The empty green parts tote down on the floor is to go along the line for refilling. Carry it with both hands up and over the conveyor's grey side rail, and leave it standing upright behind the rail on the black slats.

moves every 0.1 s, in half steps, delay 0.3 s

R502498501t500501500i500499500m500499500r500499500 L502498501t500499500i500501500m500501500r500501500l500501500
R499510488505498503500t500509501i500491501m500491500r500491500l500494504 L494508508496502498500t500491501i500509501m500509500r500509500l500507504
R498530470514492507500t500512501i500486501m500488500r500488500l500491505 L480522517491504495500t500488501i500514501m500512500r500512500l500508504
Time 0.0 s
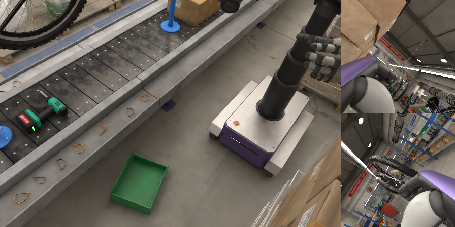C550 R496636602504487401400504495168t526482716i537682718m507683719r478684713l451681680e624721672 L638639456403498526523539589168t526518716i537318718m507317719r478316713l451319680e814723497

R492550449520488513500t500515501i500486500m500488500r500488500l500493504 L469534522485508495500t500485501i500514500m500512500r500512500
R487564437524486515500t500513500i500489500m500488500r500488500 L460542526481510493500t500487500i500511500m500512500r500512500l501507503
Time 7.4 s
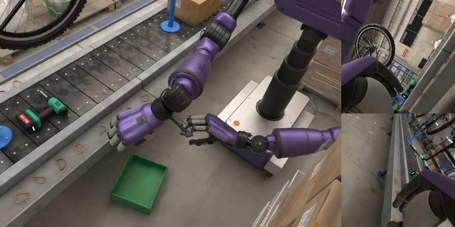C550 R489767425481596520413493451042t526548718i537616719m507616719r478617713l451620691e582698543 L560796465423563502555568451056t526459718i537377720m507377719r478376713l452372691e748733446

R501538503e502516474 L502540501e483544503
R501538503e499516475 L502540501502500501500e484544501
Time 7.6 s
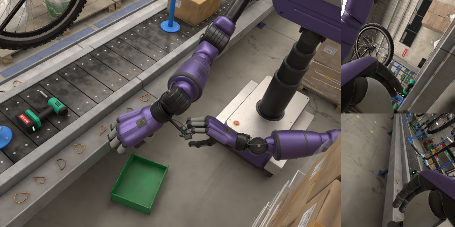C550 R489771426482596520413494451042t526548718i537616719m507616719r478617713l451620691e581703543 L560800465423563502555568451056t526459718i537377720m507377719r478376713l452372691e748738446

R503542504e499518475 L502542501e483546503
R503542504e501520476 L502542501500500500500e485546503
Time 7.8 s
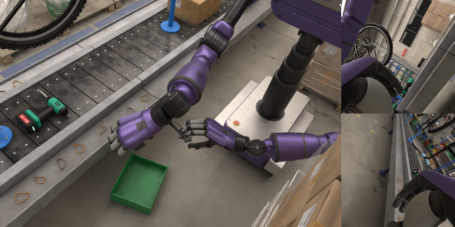C550 R489776426482596520413494451042t526548718i537616719m507616719r478617713l451620691e581709543 L560804465423563502555568451056t526459718i537377720m507377719r478376713l452372691e748742445

R503540504e501520476 L502538501e485544503
R501534503e498518477 L502534501e485542499
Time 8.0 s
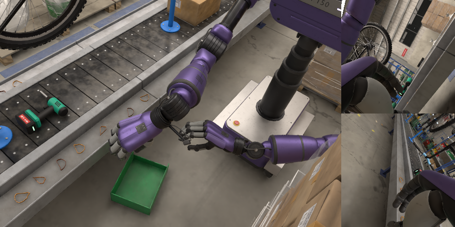C550 R489780425482596520413493451042t526548718i537616719m507616719r478617713l451620691e581714543 L560809465423563502555568452056t526459718i537377720m507377719r478376713l452372691e748747444

R501532503e498520477 L501534503e485542499
R501540503e498522477 L501538503e484544501
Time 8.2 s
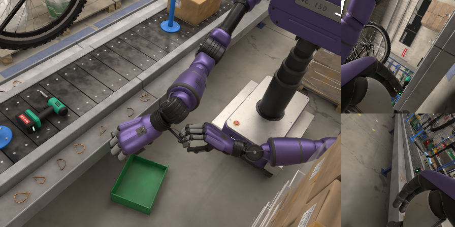C550 R489785426482596520413494451042t526548718i537616719m507616719r478617713l451620691e581720543 L560814465423563502555568452056t526459718i537377720m507377719r478376713l452372691e748752444

R504542502e498524477 L502542501e486546502
R501538503e498526479 L503538499e487546500
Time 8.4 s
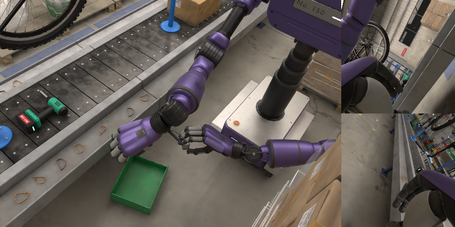C550 R489789425481596520413493451042t526548718i537616719m507616719r478617713l451620691e580726543 L560817465423563502555568452056t526459718i537377720m507377719r478376713l452372691e748756443

R501534503e497526479 L500536500e487546500
R501538503e498526479 L499536502e484546501
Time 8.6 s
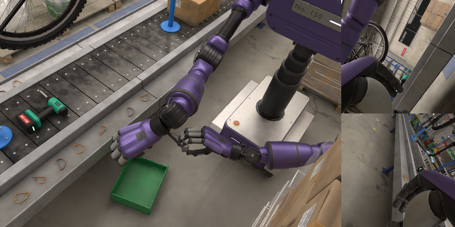C550 R489794426482596520413494451042t526548718i537616719m507616719r478617713l451620691e580731543 L560822465423564502555568451056t526459718i537377720m507377719r478376713l452372691e748760442

R501542503e500528478 L501542503e486546502
R501538503e499528479 L501536503e487546498
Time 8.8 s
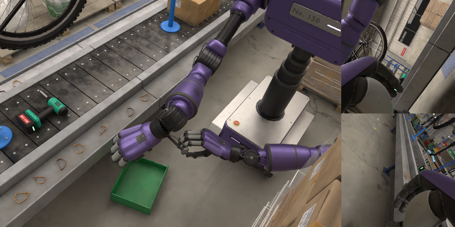C550 R489798426481596520413493451042t526548718i537616719m507616719r478617713l451620691e580737543 L560826464423563502555568452056t526459718i537377720m507377719r478376713l452372691e748765441

R502534501e498530479 L502536501e487546498
R502536501e498530479 L500538500e487546498
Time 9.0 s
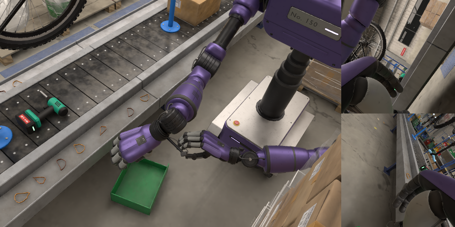C550 R489802426482596520413493451042t526548718i537616719m507616719r478617713l451620691e580743543 L560831465423564502555568452056t526459718i537377720m507377719r478376713l452372691e748770441

R502540501e499532479 L502540501e487548498
R502538501e497534480 L502538501e489548499
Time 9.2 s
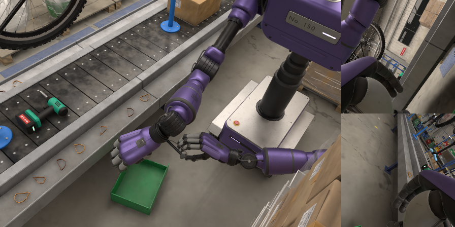C550 R489806426482596520413493451042t526548718i537616719m507616719r478617713l451620691e580748542 L560835465423563502555568452056t526459718i537377720m507377719r478376713l452372691e748775440

R501538503e498534481 L501536498e489548499
R499536502e498534481 L501536498e487546498
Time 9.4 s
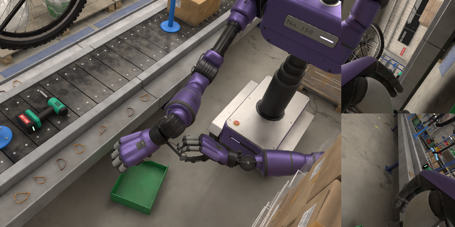C550 R489811425482596520413493451042t526548718i537616719m507616719r478617713l451620691e579754542 L560840465423564502555568452056t526459718i537377720m507377719r478376713l452372691e748779439

R501536503e498536481 L499536502e488546496
R502530501e498536481 L499532502e489546495
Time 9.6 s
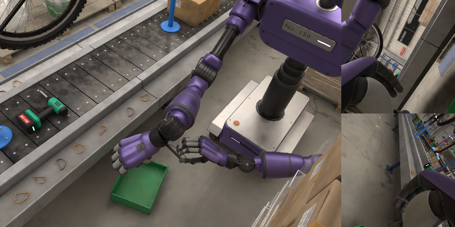C550 R489815425481596520413493451042t526548718i537616719m507616719r478617713l451620691e579760542 L560844465423564502555568452056t526459718i537377720m507377719r478376713l452372691e748784438

R500524500e497536480 L500526500e489544490
R500518500e497524480 L501518498e491534491
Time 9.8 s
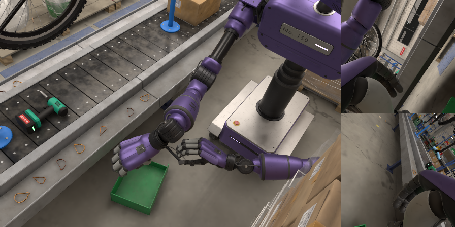C550 R489819425482596520413493451042t526548718i537616719m507616719r478617713l451620691e579766542 L560848465423564502555568452056t526459718i537377720m507377719r478376713l452372691e748789437

R500512500e500510482 L500514500e488522496
Re502498483 L498504499499500502500e487514504
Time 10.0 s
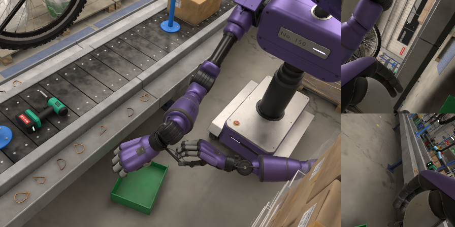C550 R489823425481596519413493451042t526548718i537616719m507616719r478617713l451620691e579772541 L560851465423564502555568452056t526459718i537377720m507377719r478376713l452372691e748793436

R500496500 L500500500e488504505
hold
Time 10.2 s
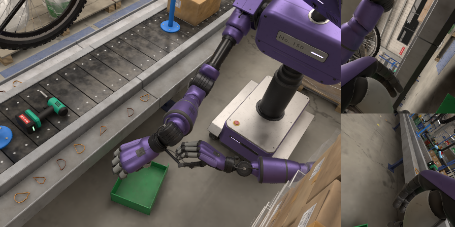C550 R489825425482596519413493451042t526548718i537616719m507616719r478617713l451620691e579777541 L560854464423564502555568452056t526459718i537377720m507377719r478376713l452372691e749797433

hold
hold
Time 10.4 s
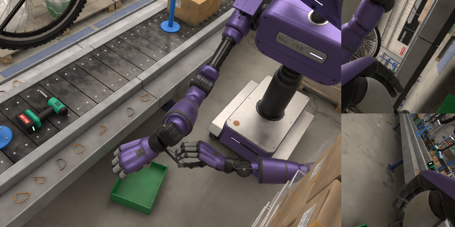C550 R489824425481596519413493451042t526548718i537616719m507616719r478617713l451620691e579778540 L559854464422563501555568451056t526459718i537377720m507377719r478376713l452372691e748798433

hold
R503502504 L501500503
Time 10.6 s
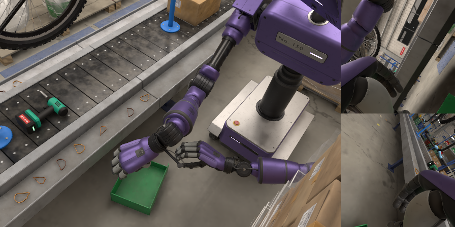C550 R489824425482596520413494451042t526548718i537616719m507616719r478617713l451620691e579777539 L560853464422563501555568451056t526459718i537377720m507377719r478376713l452372691e749798433

R503512504e506504488 L503510504e488512505
R503530504e510524485 L503528504e488528501
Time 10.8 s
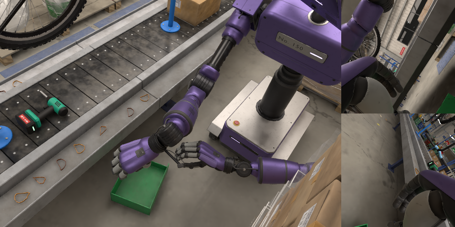C550 R489825425482596520413494451042t526548718i537616719m507616719r478617713l451620691e579777539 L560854464423563501555568451056t526459718i537377720m507377719r478376713l452372691e748798433

R505554503e511544483 L504548505e489546499
R503564504e511552483 L503558504502500501500e489556503
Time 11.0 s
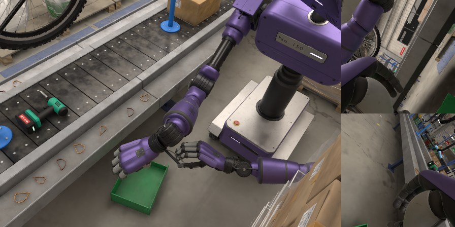C550 R489825425481596520413493451042t526548718i537616719m507616719r478617713l451620691e579778540 L560854464422563502555568451056t526459718i537377720m507377719r478376713l452372691e748798433

R501556503502500501500e508548484 L502552501502500501500e488556505
R502542501e504542484 L501542498e489550499
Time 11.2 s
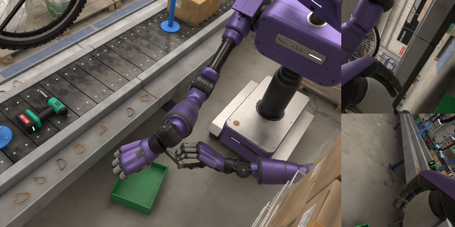C550 R489829425482596520413494451042t526548718i537616719m507616719r478617713l451620691e580781539 L560858465423564501555568451056t526459718i537377720m507377719r478376713l452372691e748800432

R502538501e502542483 L500538500e489546495
R502538501e504546484 L501540503e489548495
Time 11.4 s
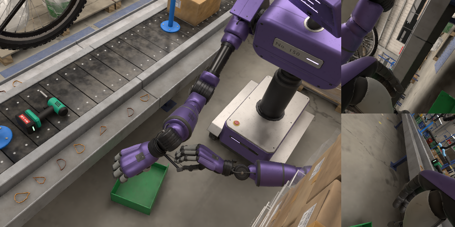C550 R489837426482596520413494451042t526548718i537616719m507616719r478617713l451620691e582788539 L560865465423564502555568452056t526459718i537377720m507377719r478376713l452372691e748806432

R500542500e504546484 L500542500e491550495
R500536500e502546483 L499536497e490548493
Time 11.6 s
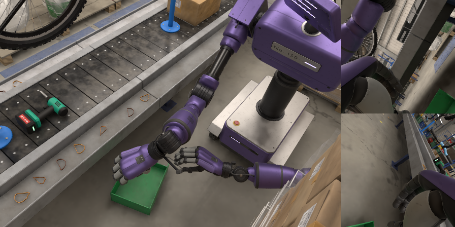C550 R489841426482596520413494451042t526548718i537616719m507616719r478617713l451620691e582794538 L560869465423563502555568452056t526459718i537377720m507377719r478376713l452372691e748811432

R498526499e502544483 L498528499e489546490
R500514500499500502500e503540481 L498518499499500502500e491540487
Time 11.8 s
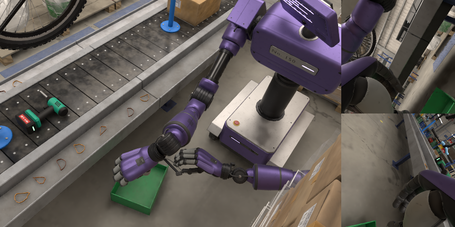C550 R489846426482596520413494451042t526548718i537616719m507616719r478617713l451620691e583800537 L560874465423564502555568452056t526459718i537377720m507377719r478376713l452372691e748816430

R500500500e505518482 L497504496e489522490
R499490497
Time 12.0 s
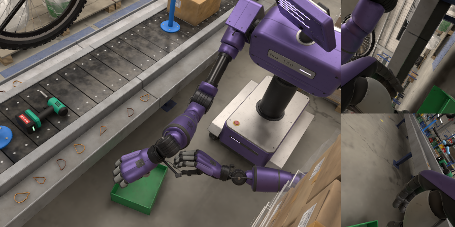C550 R489850426482596520413494451042t526548718i537616719m507616719r478617713l451620691e584806536 L560878465423564502555568452056t526459718i537377720m507377719r478376713l452372691e748821429

R499486497 L498490499499502502500
L503504504
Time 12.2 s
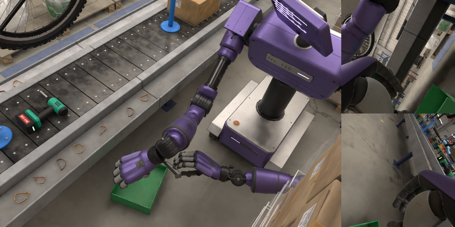C550 R489852426482596519413494451042t526548718i537616719m507616719r478617713l451620691e584812535 L560880465423563501555568452056t526459718i537377720m507377719r478376713l452372691e748825427

hold
R500510504
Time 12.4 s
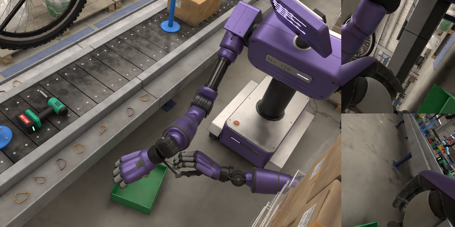C550 R489849425481596519413493451043t526548718i537616719m507616719r478617713l451620691e585813534 L559878464422563502554569452056t526459718i537377720m507377719r478376713l452372691e748826426

R493516510499502502500e479502514 L494500504
R485540521497502501500e458508535 L487506509
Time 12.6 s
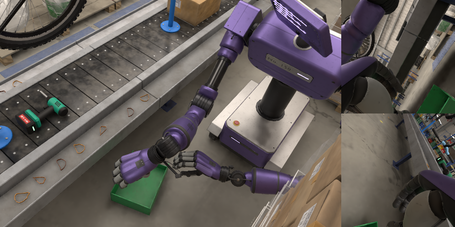C550 R489850425482596520413493451043t526548718i537616719m507616719r478617713l451620691e585812533 L560880464422563502554568451056t526459718i537377720m507377719r478376713l452372691e748825426

R474574534496508500500e443516554 L478518513501500498500
R466586541490514497500e445518555 L474518516501498498500
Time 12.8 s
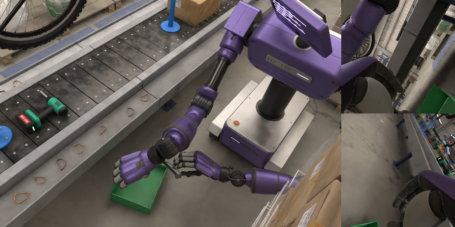C550 R489850425481596519413493451043t526548718i537616719m507616719r478617713l451620691e585812534 L559879464422563502554569451056t526459718i537377720m507377719r478376713l452372691e748825426

R464586544486522497500e472520542 L471520517504498497500
R465584543481526497500e497522528 L472522515504498497500
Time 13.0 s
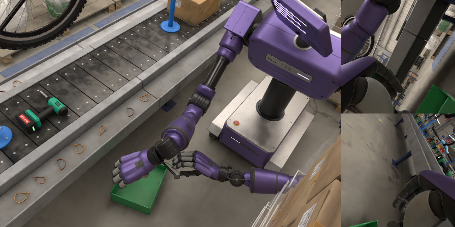C550 R487856428480596519413492452043t526548718i537616719m507616719r478617713l451620691e581814537 L558881465422563502554568451056t526459718i537377720m507377719r478376713l452372691e746825427

R469576538480530499500e510518516 L476524512504500497500
R473564536481532502500 L481522511504498497500
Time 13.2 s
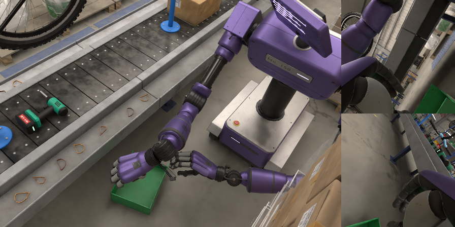C550 R483865432481597517410490458043t526548718i537616719m507616719r478617713l451620691e576816544 L555883467423564502555568452056t526459718i537377720m507377719r478376713l452372691e743826429

R478552529480534503500 L482520509504498497500
R481550528482532504500 L484520510504498497500
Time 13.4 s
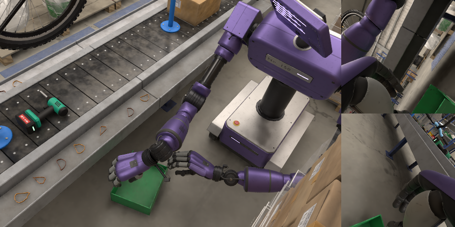C550 R479874435484598512406488469043t526548718i537616719m507616719r478617713l451620691e575819548 L551886468423564504556569453056t526459718i537377720m507377719r478376713l452372691e739827431

R482550527483532503500 L485522508504498497500
R483546525483532503500 L487524507505498496500
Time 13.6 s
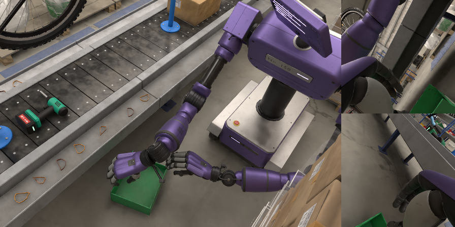C550 R476880439485599507403486481043t526548718i537616719m507616719r478617713l451620691e577822550 L549889469424565505556569455056t526459718i537377720m507377719r478376713l452372691e736828433

R484542523483534503500 L487522507506498496500
R485542526485534503500 L488524505
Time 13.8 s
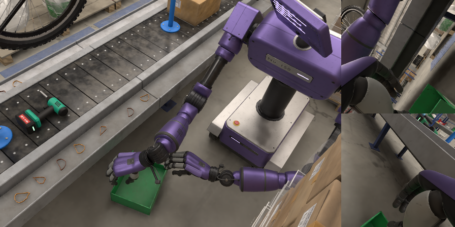C550 R474886441485599502401485494043t526548718i537616719m507616719r478617713l451620691e578823551 L547891470425565506557569456056t526459718i537377720m507377719r478376713l452372691e734828435

R483546525485532503500 L487532509504500497500
R480552526483532503500 L485540508504498497500
